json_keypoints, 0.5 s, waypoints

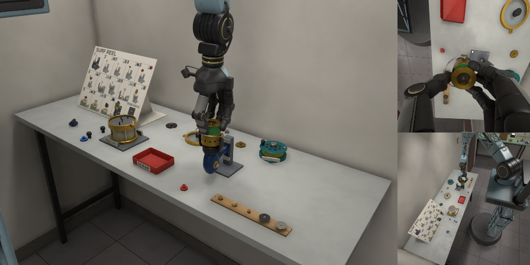R 530 -273 195, 3 2 -100, 100 5 3, 49, tips 0 -37 176, 30 18 178, 0 35 178, -30 13 179. Base. Camera -221 -830 619, 70 56 -44, 63 -78 0
{"arm": {"points": [527.5, -276.2, 315.4, 496.2, -274.9, 194.5, 564.8, -271.5, 196.3], "thumb": [0.0, -37.1, 175.8], "index": [30.3, 17.8, 178.2], "middle": [0.0, 35.0, 178.0], "ring": [-30.3, 13.3, 178.8]}, "base": [0.0, 0.0, 0.000]}

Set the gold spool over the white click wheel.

{"arm": {"points": [527.6, -276.4, 315.2, 475.8, -276.1, 193.8, 585.4, -270.7, 196.7], "thumb": [0.0, -64.4, 174.3], "index": [30.3, 45.2, 177.9], "middle": [0.0, 49.4, 178.0], "ring": [-30.3, 43.4, 177.7]}, "base": [0.1, 0.0, 0.000]}
